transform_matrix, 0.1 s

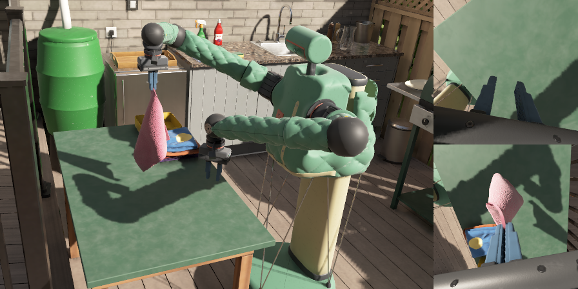R 723 -130 1262, 0 0 -100, 100 1 0, 3. L 588 202 1009, 0 0 -100, 71 -70 0, 30. Base. Camera 1232 1521 1856, -40 -81 -44, -91 41 7
right matrix: -0.009 1.000 0.000 0.723 1.000 0.009 -0.002 -0.130 -0.002 0.000 -1.000 1.262; gripper: 0.003
left matrix: 0.705 0.709 -0.002 0.588 0.709 -0.705 -0.003 0.202 -0.004 0.001 -1.000 1.009; gripper: 0.030
base: 0.000 0.000 0.000

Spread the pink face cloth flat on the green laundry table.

right matrix: -0.007 1.000 0.000 0.723 1.000 0.007 -0.002 -0.131 -0.002 0.000 -1.000 1.261; gripper: 0.002
left matrix: 0.705 0.709 -0.002 0.588 0.709 -0.705 -0.002 0.201 -0.003 0.000 -1.000 1.009
